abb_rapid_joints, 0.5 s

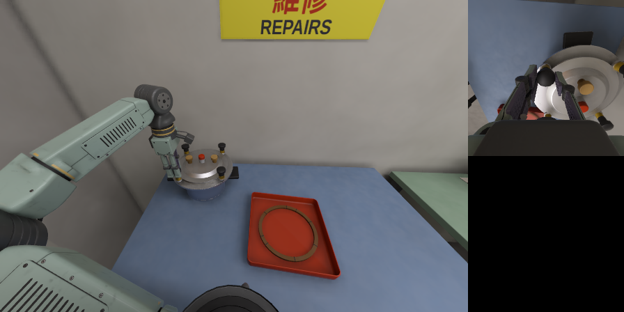R joints -76 105 74 101 71 102 64, 665 185 183, 0 0 -100, 100 -5 0, 32. Torso joints 618. Base. Camera 242 -4 561, 79 -4 -61, -5 -100 0
MoveAbsJ [-75.8,105.4,74.0,100.7,71.4,102.3,63.6], vmax, fine, tool0;
g_MoveTo 31.9;
Set_torso [618.3];
Set_base [0.0,0.0,0.0];

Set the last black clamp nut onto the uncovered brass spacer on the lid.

MoveAbsJ [-76.0,105.7,74.3,101.0,71.3,101.7,127.9], vmax, fine, tool0;
g_MoveTo 22.4;
Set_base [-0.1,0.0,0.0];
